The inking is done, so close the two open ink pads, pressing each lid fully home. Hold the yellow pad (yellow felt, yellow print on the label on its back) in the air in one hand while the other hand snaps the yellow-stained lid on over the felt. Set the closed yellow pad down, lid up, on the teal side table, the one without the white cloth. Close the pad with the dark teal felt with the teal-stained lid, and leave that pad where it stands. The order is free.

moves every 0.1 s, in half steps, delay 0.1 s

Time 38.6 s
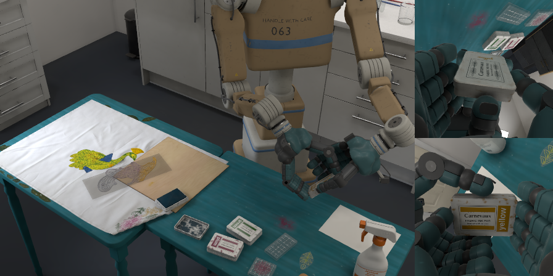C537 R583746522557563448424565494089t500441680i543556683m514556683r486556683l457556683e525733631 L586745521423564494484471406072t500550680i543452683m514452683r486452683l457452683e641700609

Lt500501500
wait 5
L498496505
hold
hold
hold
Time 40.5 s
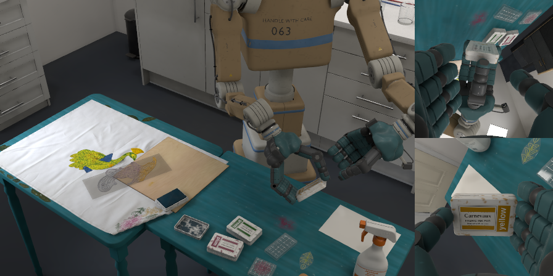C537 R573751524554567448422562498089t500441680i543556683m514556683r486556683l457556683e518735634 L602731523423564493484471406076t500553680i543451683m514451683r486451683l457451683e651699610

R432514546517522524500 L519480506
R434516547518522526500 L508490505
R436518546518522526500
R435524545518522526500
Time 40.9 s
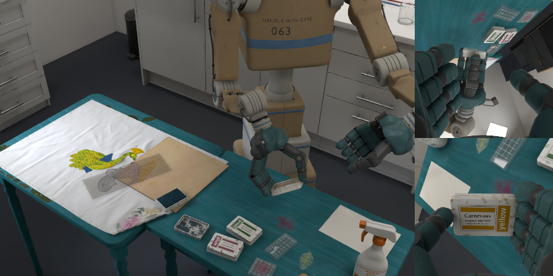C537 R557756533534580450414547517089t500441680i543556683m514556683r486556683l457556683e517737639 L607727523423564494484471406076t500553680i543451683m514451683r486451683l457451683e655697610

R438526541519522523500
R448530532523518522500
R461534516527514522500
R478536497532508518500
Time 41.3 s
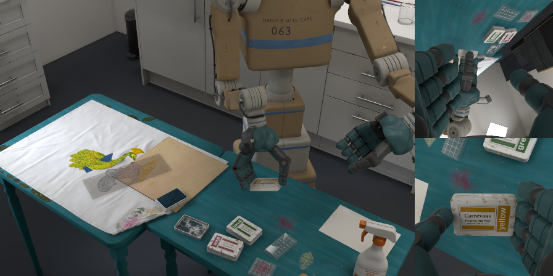C537 R544762542513590459411529535089t500441680i543556683m514556683r486556683l457556683e518738642 L607727523423564494484471406076t500553680i543451683m514451683r486451683l457451683e655697610

R491532486534504513500
R500528481533502509500 L501496504
R501524480530502506500
R503520486522500503500
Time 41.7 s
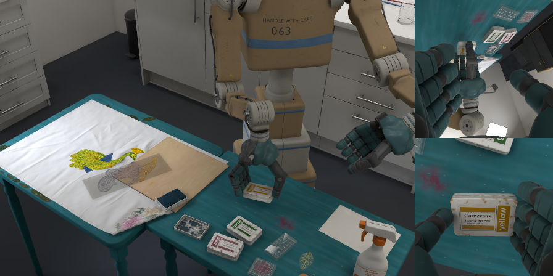C537 R540771540501598482410509544089t500441680i543556683m514556683r486556683l457556683e519732627 L607727523423564494484471406076t500553680i543451683m514451683r486451683l457451683e655697610

R501520491514500503500
R501522497507500502500
R502524499 L499496504
R501522502
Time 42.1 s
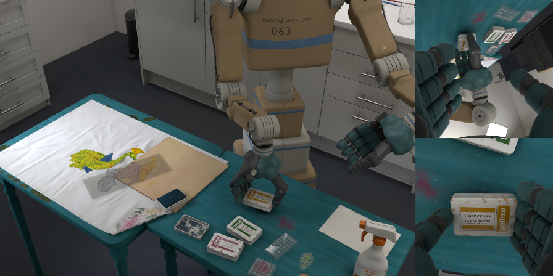C537 R541776537499600496411501545089t500441680i543556683m514556683r486556683l457556683e520726619 L607727523423564494484471406076t500553680i543451683m514451683r486451683l457451683e655697610

R501516502
R501506502
R501500502500500500500
hold
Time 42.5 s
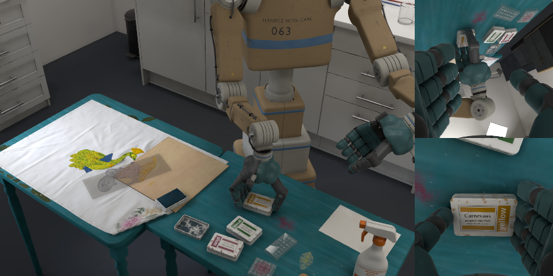C537 R541780537499600495411501545089t500441680i543556683m514556683r486556683l457556683e520727619 L607727523423564494484471406076t500553680i543451683m514451683r486451683l457451683e655697610

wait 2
Rt500519499i500491500m500491500r500491500l500491500
Rt500506500i500497500m500497500r500497500l500497500
Rt500499500i500501500m500501500r500501500l500501500
Rt500499500i500501500m500501500r500501500l500501500
Rt500499500i500502500m500502500r500502500l500502500
Rt500498500i500502500m500502500r500502500l500502500
Rt500494500i500505500m500506500r500506500l500505500
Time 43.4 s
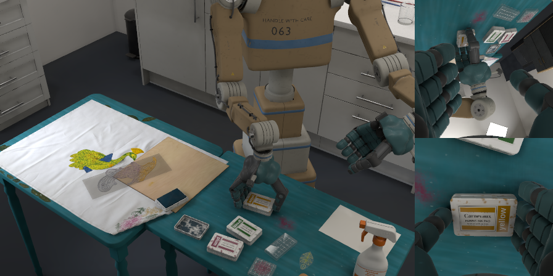C537 R541780537499600496411501545094t500439680i543558683m514558683r486558683l457558683e520727619 L607727523423564494484471406076t500553680i543451683m514451683r486451683l457451683e655697610

Rt500490500i500507500m500508500r500510500l500507500
Rt500492500m500506500r500507500
Rt500496500r500503500
hold
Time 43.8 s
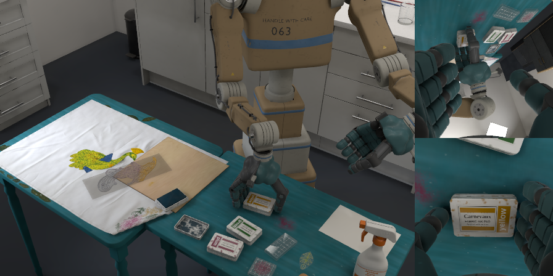C537 R541781537499600496411501545107t500432680i543565684m514565684r486565684l457565684e520727619 L607727523423564494484471406076t500553680i543451683m514451683r486451683l457451683e655697610

hold
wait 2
R499488503
R499478503
R499462503
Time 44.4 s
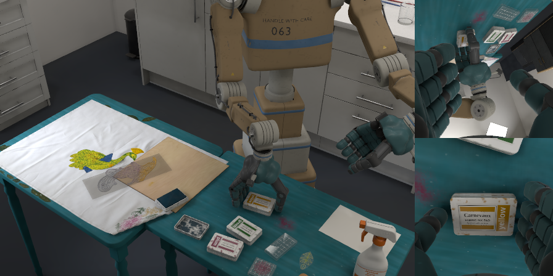C537 R541779537499600496411501545109t500431680i543565684m514565684r486565684l457565684e520727619 L607727523423564494484471406076t500553680i543451683m514451683r486451683l457451683e655697610

R494450500498500501500
R472444493494502500500
R446450485492504501500
R424464478490506502500
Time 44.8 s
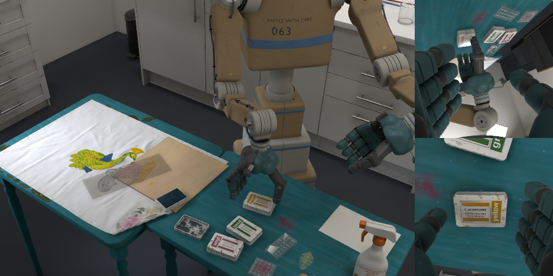C537 R536769535499600492411502546109t500431680i543565684m514565684r486565684l457565684e517726618 L607727523423564494484471406076t500553680i543451683m514451683r486451683l457451683e655697610

R412474474485506501500
R408482474484506502500
R408484474484504504500
R410488473484504504500
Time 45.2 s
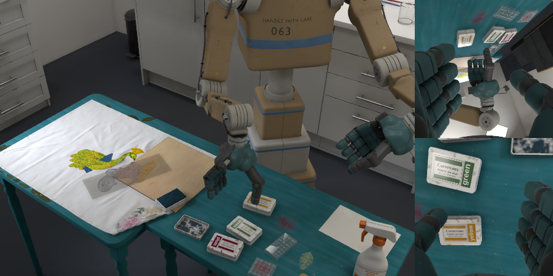C537 R517765529497598482413506549109t500431680i543565684m514565684r486565684l457565684e502725618 L607727523423564494484471406076t500553680i543451683m514451683r486451683l457451683e655697610

R411490472482504504500
R413494476482504504500
R420496478484504504500
R431496480486504503500
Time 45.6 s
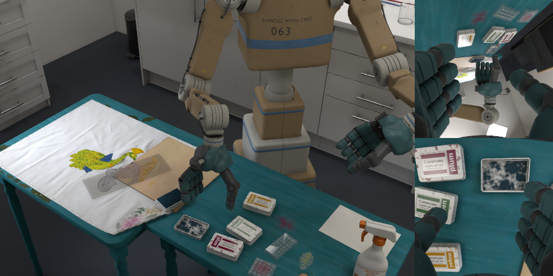C537 R498764523494595470414510550109t500431680i543565684m514565684r486565684l457565684e487722621 L607727523423564494484471406076t500553680i543451683m514451683r486451683l457451683e655697610

R448496485489502504500
R465496491
R480496497496500501500
R491496499
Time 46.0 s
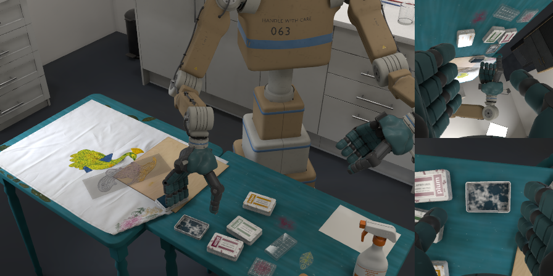C537 R487764519492593465415512551109t500431680i543565684m514565684r486565684l457565684e479719623 L607727523423564494484471406076t500553680i543451683m514451683r486451683l457451683e655697610

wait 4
R503496503
hold
hold
hold
R502498499503500501500
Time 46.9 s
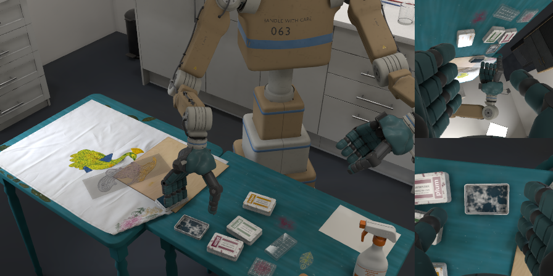C537 R486764519492593464415512551109t500431680i543565684m514565684r486565684l457565684e478719623 L607727523423564494484471406076t500553680i543451683m514451683r486451683l457451683e655697610

R501502497506500500500
R497510492514500497500
R495516487520498497500
R493522481528496496500
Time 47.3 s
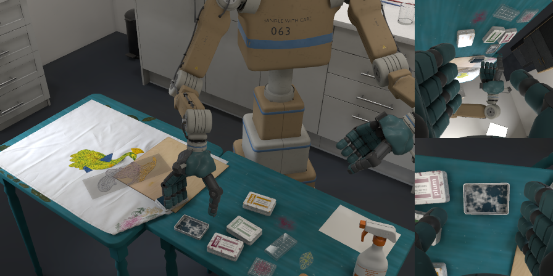C537 R486766518493595469415510551109t500431680i543565684m514565684r486565684l457565684e480717619 L607727523423564494484471406076t500553680i543451683m514451683r486451683l457451683e655697610

R494528479533496497500
R495526481528498496500
R497522486524498496500
R498524494516498498500
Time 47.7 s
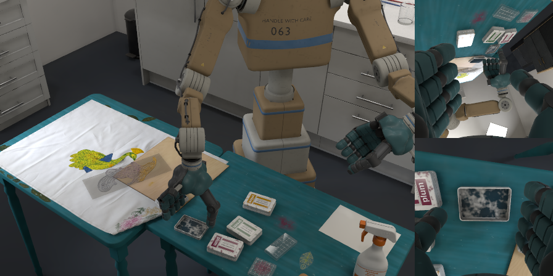C537 R485773513497600491414502550109t500431680i543565684m514565684r486565684l457565684e488706603 L607727523423564494484471406076t500553680i543451683m514451683r486451683l457451683e655697610

R500532500509500501500
R501536504504500501500
R502524506
R503510508
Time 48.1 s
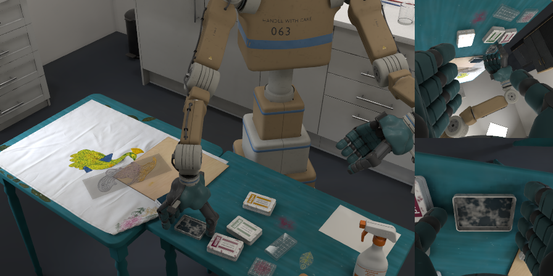C537 R484781512499600502413499549109t500431680i543565684m514565684r486565684l457565684e495694592 L607727523423564494484471406076t500553680i543451683m514451683r486451683l457451683e655697610

Rt500501500i500499500m500499500r500499500l500499500
Rt500507500i500494500m500494500r500494500l500494500
Rt500512500i500488500m500488500r500488500l500488500
Rt500513500i500488500m500488500r500488500l500488500
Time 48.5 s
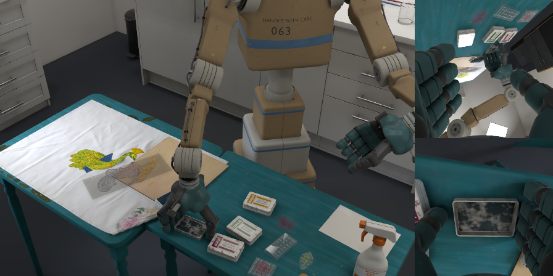C537 R484782511500600501413499549108t500432680i543565683m514565683r486565683l457565683e497691590 L607727523423564494484471406076t500553680i543451683m514451683r486451683l457451683e655697610

Rt500513500i500488500m500488500r500488500l500488500
Rt500513500i500489500m500489500r500489500l500489500
Rt500504501i500500501m500501500r500501500l500501500
Rt500507501i500499500m500501500r500501500l500501500
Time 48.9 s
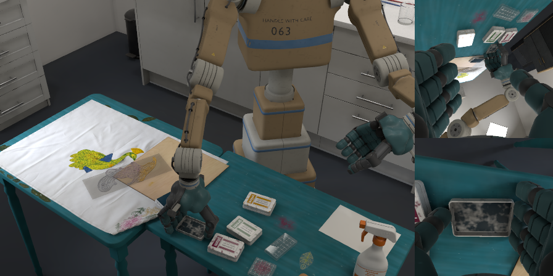C537 R484782511499600501413499549091t500438680i543554684m514554684r486554684l457554684e497690589 L607727523423564494484471406076t500553680i543451683m514451683r486451683l457451683e655697610

Rt500510501i500499500m500499500r500499500l500499500
hold
Rt500510500i500496500m500496500r500496500l500496500
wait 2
R502492516
R502482516499502503500
R501466515494502502500
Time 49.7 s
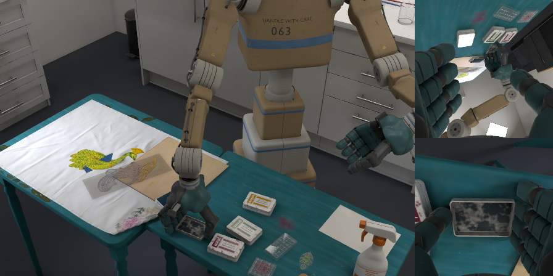C537 R484782511499600501413499549091t500439680i543556684m514556684r486556684l457556684e497692590 L607727523423564494484471406076t500553680i543451683m514451683r486451683l457451683e655697610

R501452515492500503500
R504448516488500502500
R511448517482500502500
R512450521477498502500
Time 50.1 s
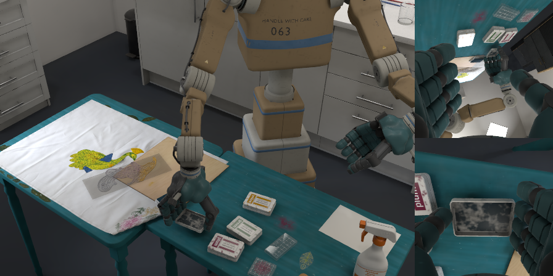C537 R484774513497600495413500550091t500439680i543556684m514556684r486556684l457556684e490703600 L607727523423564494483471406076t500553680i543451683m514451683r486451683l457451683e655697610

R531448521476496498500
R560446519474492492500
R584450514474486488500
R597458510477484485500
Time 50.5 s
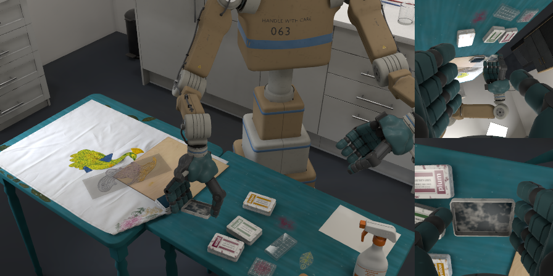C537 R491763516499597476412510546091t500439680i543556684m514556684r486556684l457556684e483714613 L607727523423564494483471406076t500553680i543451683m514451683r486451683l457451683e655697610

R601462508479482482500
R601464508481482481500
R601466508484480480500
R600468506484480480500
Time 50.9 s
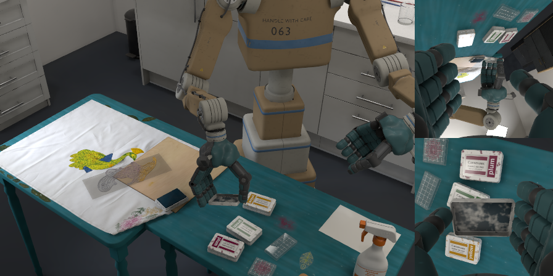C537 R513755517514591461409527532091t500439680i543556684m514556684r486556684l457556684e486721619 L607727523423564494483471406076t500553680i543451683m514451683r486451683l457451683e655697610

R600470506486480479500
R600474506491480480500
R602474506493482481500
R602476506495482481500
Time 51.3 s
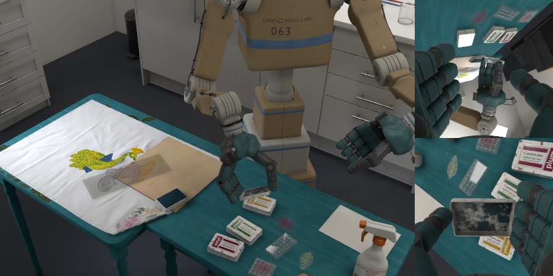C537 R535749518532584456411542515091t500439680i543556684m514556684r486556684l457556684e493724621 L607727523423564494484471406076t500553680i543451683m514451683r486451683l457451683e655697610

R604478505498482482500
R601480504500482483500
R601482504503484486500
R599484505503484486500
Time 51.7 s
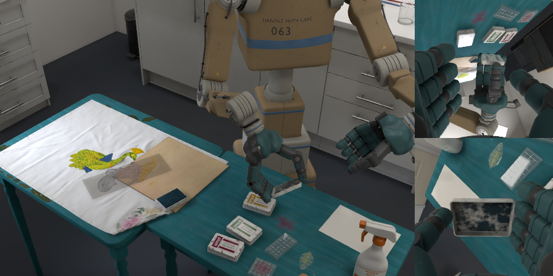C537 R558745518549578460416554502091t500439680i543556684m514556684r486556684l457556684e505725618 L607727523423564494484471406076t500553680i543451683m514451683r486451683l457451683e655697610

R591486505504486488500
R576488505505488490500
R554490504504492494500
R534494505501496497500
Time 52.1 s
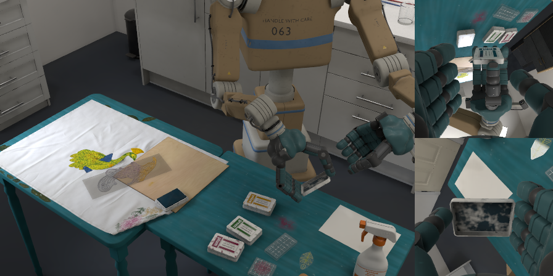C537 R578743519559574469421561496091t500439680i543556684m514556684r486556684l457556684e516723614 L607727523423564494484471406076t500553680i543451683m514451683r486451683l457451683e655697610

R517494505499498498500
R505496502
hold
hold
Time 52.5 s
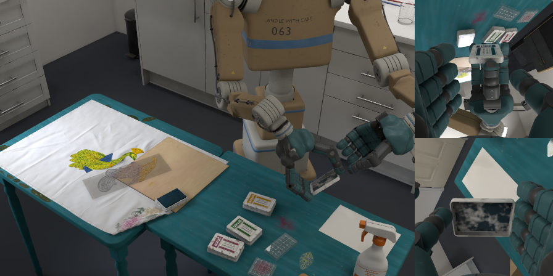C537 R583742519561573470422562494091t500439680i543556684m514556684r486556684l457556684e520722613 L607727523423564494484471406076t500553680i543451683m514451683r486451683l457451683e655697610

R499496503
hold
hold
R497496503
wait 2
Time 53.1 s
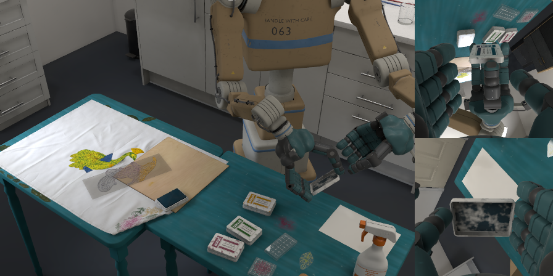C537 R583742519561573470422562494091t500439680i543556684m514556684r486556684l457556684e519722613 L607727523423564494484471406076t500553680i543451683m514451683r486451683l457451683e655697610

hold
L496502501498502501500
L493512498496504499500
L483526493492506501500
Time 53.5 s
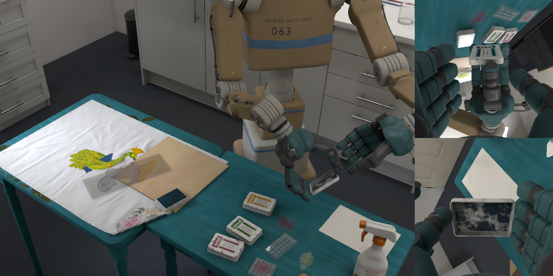C537 R583742519561573470422562494091t500439680i543556684m514556684r486556684l457556684e519722613 L607728523423563494483470406076t500553680i543451683m514451683r486451683l457451683e655697610

L474536488487508500500
L464542489489508500500
L456542495494506500500
L453538500
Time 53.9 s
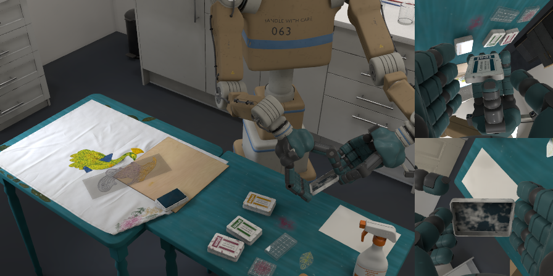C537 R583742519561573470422562494091t500439680i543556684m514556684r486556684l457556684e519722613 L601737520422562494477463410076t500553680i543451683m514451683r486451683l457451683e650695607

L456532501
L467522503
L481510505
L492500507
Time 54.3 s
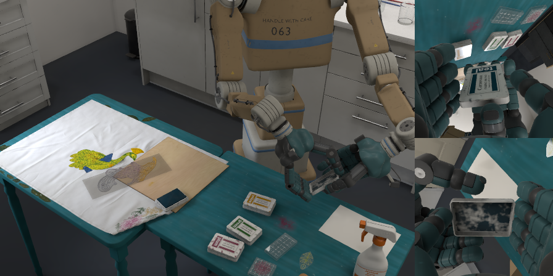C537 R583742519561573470422563494091t500439680i543556684m514556684r486556684l457556684e519722613 L592744518422562495476463410076t500553680i543451683m514451683r486451683l457451683e644693606

hold
hold
Lt500497500i500503500m500503500r500503500l500503500
Lt500491500i500508500m500508500r500508500l500508500
Lt500488500i500512500m500512500r500512500l500512500
